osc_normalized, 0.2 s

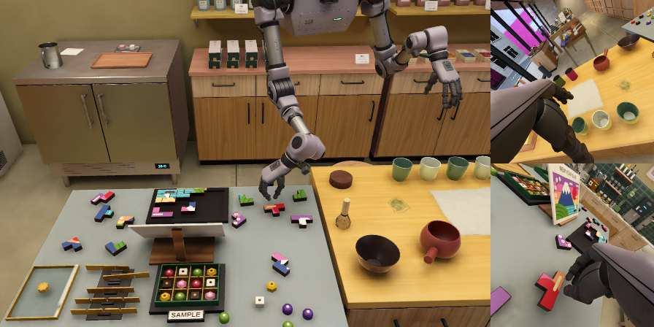R 472 -347 53, 0 0 -100, -15 -99 0, 7, tips 15 36 125, 22 59 125, 5 58 125, -11 40 66, -27 38 59. L 419 321 311, 0 0 -100, -100 0 0, 96, tips 15 12 123, 26 -105 124, 5 -106 125, -16 -106 122, -40 -102 103. Base. Camera 1484 -755 953, -79 24 -57, 30 95 -1

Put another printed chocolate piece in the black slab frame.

[0.069, 0.012, -0.045, 0.000, 0.000, 0.000, 0.40, 0.000, -0.045, 0.000, 0.005, 0.044, -0.001, 0.000, 0.043, -0.001, 0.000, 0.000, 0.000, 0.000, 0.000, 0.000, 0.000, 0.000, 0.000, 0.000, 0.000, 0.000, -1.00, 0.000, 0.000, 0.000, 0.000, 0.000, 0.000, 0.000, 0.000, 0.000, 0.000, 0.000, 0.000, 0.000, 0.000, 0.000, 0.000, 0.000, 0.000]
